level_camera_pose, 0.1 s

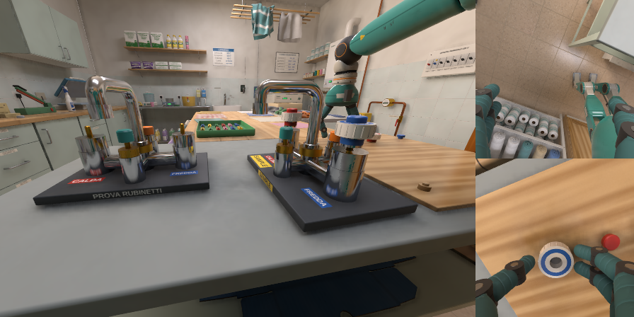R 321 112 545, 3 100 0, 99 -3 -12, 47, tips 0 -33 145, 12 31 146, -12 31 147. L -428 -105 -112, 0 100 0, 87 0 50, 126, tips 0 75 145, 12 -74 147, -12 -74 147. Base. Head -30 20. Camera 1011, 0 34 94, 100 0 0
R580528386503600500599497488047t500500500i500500500m500500500 L393474222500600500587500550126t500500500i500500500m500500500 B500500500 E500500

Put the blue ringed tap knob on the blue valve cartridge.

R580528386503600500599497488041t500504500i500496500m500496500
